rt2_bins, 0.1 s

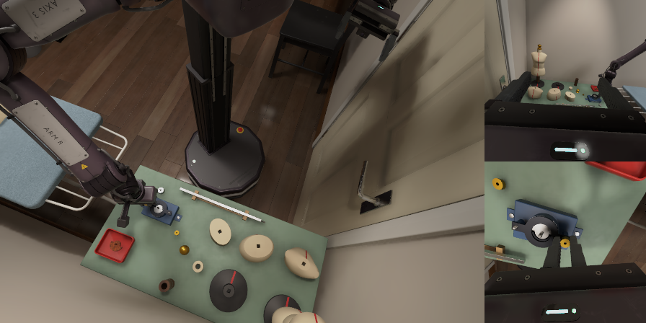R 189 -496 65, 0 0 -100, -62 -78 0, 14. L 326 149 483, 40 -91 -7, -91 -41 10, 110. Base. Camera 500 -417 886, -26 31 -92, 63 77 8

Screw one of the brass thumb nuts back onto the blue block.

0 128 128 128 128 127 86 233 128 128 128 128 128 128 0 128 128 128
